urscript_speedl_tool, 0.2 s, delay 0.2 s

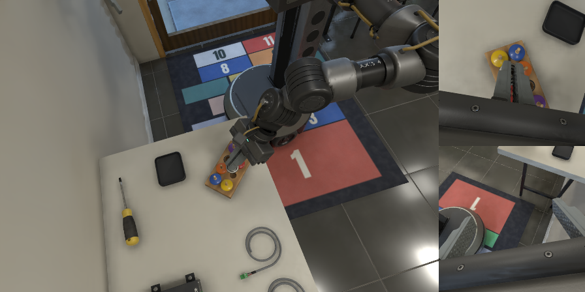R -319 501 777, 52 60 -61, -64 -20 -74, 110. L -21 625 254, -53 80 -29, -47 0 88, 5. Camera 733, -8 89 44, 100 9 0

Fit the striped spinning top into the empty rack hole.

speedl(in_tool([0.000, 0.000, 0.000, 0.00, 0.00, 0.00]), a=5) # right
rq_move(0) # right
speedl(in_tool([-0.025, -0.003, 0.029, 0.00, 0.00, 0.00]), a=5) # left
rq_move(245) # left
